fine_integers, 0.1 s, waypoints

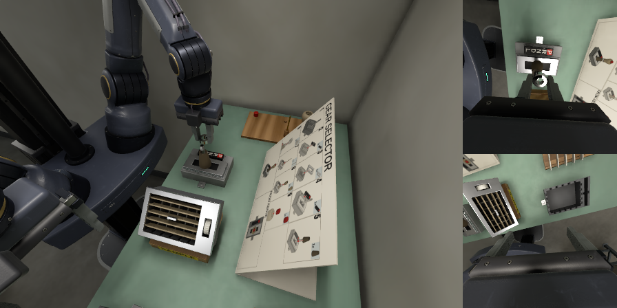R 380 -220 284, 0 0 -100, 0 -100 0, 110. L 360 168 172, 0 1 -100, 99 17 0, 29. Base. Camera 632 -181 592, -31 58 -75, 89 45 -2
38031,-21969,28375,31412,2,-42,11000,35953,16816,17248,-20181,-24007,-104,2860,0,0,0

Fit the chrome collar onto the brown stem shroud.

38034,-21893,28396,31412,1,-19,11000,35432,15812,16754,-20200,-24005,-35,0,-20,-9,-1
